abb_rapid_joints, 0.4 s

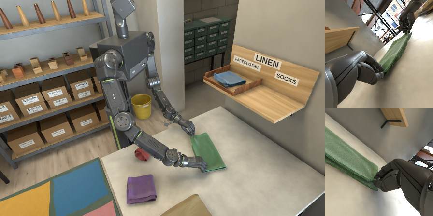R joints 27 28 -35 44 135 -22 -103, 611 -274 24, 42 20 -89, 80 38 47, 0, tips 13 37 103, 18 48 105, 3 47 104, -10 42 102, -23 44 92. L joints 2 -1 -42 73 -72 -29 82, 476 -52 24, 52 -12 -85, -83 19 -53, 0, tips 13 -37 102, 18 -49 105, 4 -46 103, -11 -44 102, -23 -45 92. Torso joints 830. Base. Camera 756 -932 907, -38 72 -58, 90 42 -8
T_ROB_R: MoveAbsJ [26.9,28.3,-35.0,44.3,135.2,-22.4,-103.2], vmax, fine, tool0;
T_ROB_R: g_MoveTo 0.0;
T_ROB_R: Set_thumb [13.2,37.0,102.8];
T_ROB_R: Set_index [18.2,47.9,105.4];
T_ROB_R: Set_middle [3.1,47.0,104.5];
T_ROB_R: Set_ring [-10.4,42.0,102.3];
T_ROB_R: Set_little [-22.8,43.7,92.1];
T_ROB_L: MoveAbsJ [2.2,-1.1,-42.4,73.0,-72.4,-28.5,82.0], vmax, fine, tool0;
T_ROB_L: g_MoveTo 0.0;
T_ROB_L: Set_thumb [13.2,-36.7,102.3];
T_ROB_L: Set_index [17.8,-48.9,105.1];
T_ROB_L: Set_middle [3.6,-45.9,103.5];
T_ROB_L: Set_ring [-10.6,-43.6,102.3];
T_ROB_L: Set_little [-23.2,-45.1,92.1];
Set_torso [830.1];
Set_base [0.0,0.0,0.0];

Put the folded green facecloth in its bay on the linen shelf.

T_ROB_R: MoveAbsJ [26.4,28.5,-34.8,44.8,135.2,-22.1,-103.1], vmax, fine, tool0;
T_ROB_R: Set_thumb [13.6,43.4,100.4];
T_ROB_R: Set_index [17.4,41.1,103.1];
T_ROB_R: Set_middle [3.3,45.3,103.7];
T_ROB_R: Set_little [-22.7,43.6,92.1];
T_ROB_L: MoveAbsJ [1.0,-1.8,-42.7,73.3,-74.1,-30.0,83.0], vmax, fine, tool0;
T_ROB_L: Set_thumb [14.1,-42.5,100.0];
T_ROB_L: Set_index [17.1,-42.0,102.5];
T_ROB_L: Set_middle [3.5,-46.6,103.4];
T_ROB_L: Set_ring [-10.6,-44.0,102.3];
